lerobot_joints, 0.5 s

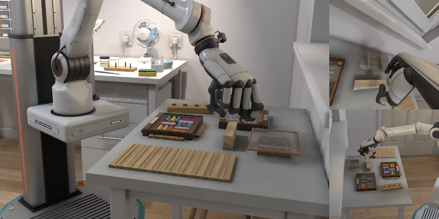R joints -2 24 87 -13 38 -5, 768 41 72, -2 -1 -100, 100 -1 -2, 26, tips 23 34 155, 23 100 156, 9 62 105, -14 57 94, -30 56 85. Torso joints 313. Base. Camera 1339 -787 377, -68 68 -27, 71 71 1
{"j1.pos": -2.2, "j2.pos": 24.4, "j3.pos": 87.0, "j4.pos": -13.1, "j5.pos": 37.9, "j6.pos": -5.0, "grip.pos": 19, "thumb_x.pos": 23.3, "thumb_y.pos": 33.7, "thumb_z.pos": 154.8, "index_x.pos": 23.4, "index_y.pos": 99.8, "index_z.pos": 156.3, "middle_x.pos": 8.5, "middle_y.pos": 62.0, "middle_z.pos": 105.5, "ring_x.pos": -13.9, "ring_y.pos": 57.0, "ring_z.pos": 93.8, "little_x.pos": -30.5, "little_y.pos": 55.7, "little_z.pos": 84.7, "t1.pos": 313.1, "forward.pos": 0.0, "left.pos": 0.0, "turn_left.pos": 0.0}

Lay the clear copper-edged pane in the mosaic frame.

{"j1.pos": 0.3, "j2.pos": 41.5, "j3.pos": 60.8, "j4.pos": 4.6, "j5.pos": 51.5, "j6.pos": -43.5, "grip.pos": 19, "thumb_x.pos": 23.3, "thumb_y.pos": 33.8, "thumb_z.pos": 154.1, "index_x.pos": 23.1, "index_y.pos": 99.7, "index_z.pos": 156.2, "middle_x.pos": 8.3, "middle_y.pos": 62.2, "middle_z.pos": 105.1, "ring_x.pos": -14.0, "ring_y.pos": 57.5, "ring_z.pos": 93.9, "little_x.pos": -30.4, "little_y.pos": 55.9, "little_z.pos": 84.6, "t1.pos": 313.1, "forward.pos": 0.0, "left.pos": 0.0, "turn_left.pos": 0.0}
